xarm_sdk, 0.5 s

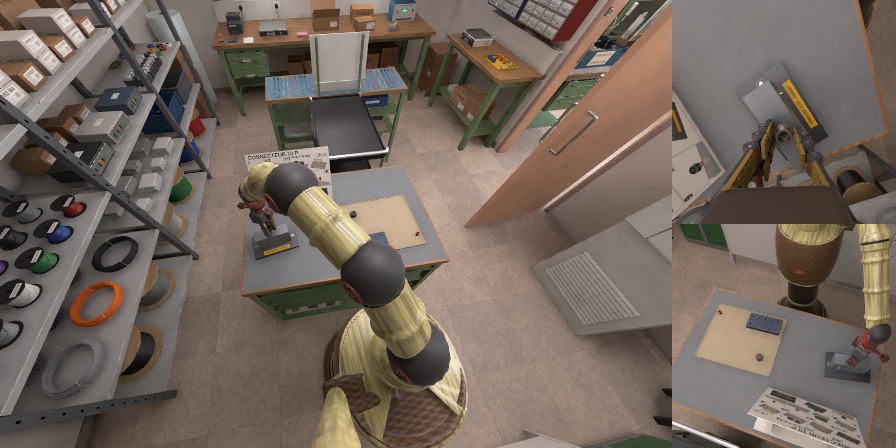R 634 366 127, 0 0 -100, -92 40 0, 29. Base. Camera 49 184 1027, 52 -12 -85, -22 -98 1
arm.set_servo_cartesian([633.8, 366.4, 127.2, -180.0, 0.1, -113.7])
arm.set_gripper_position(190)
base.move(0.0, 0.0, 0.0)

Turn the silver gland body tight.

arm.set_servo_cartesian([632.4, 365.4, 127.3, -180.3, -0.6, -135.6])
arm.set_gripper_position(255)
base.move(-0.2, 0.0, 0.0)
